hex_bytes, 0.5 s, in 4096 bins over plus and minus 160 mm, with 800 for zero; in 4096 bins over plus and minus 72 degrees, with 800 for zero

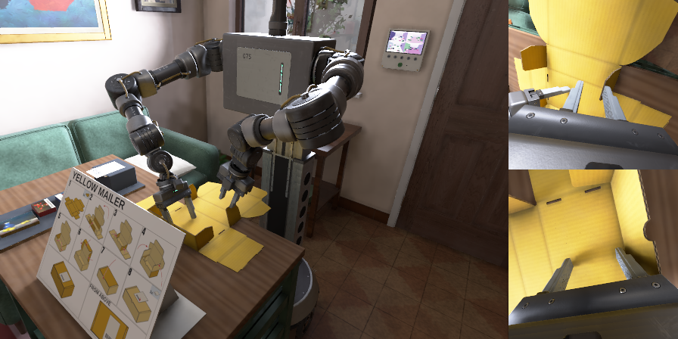R -211 611 801, 34 91 -25, -59 0 -81, 79. L -67 545 837, -28 94 20, 76 34 -55, 37. Base. Camera 629, 2 46 89, 100 -4 0

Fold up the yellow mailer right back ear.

800800800800800800478801743A357817FC805A3B7FF8007FE
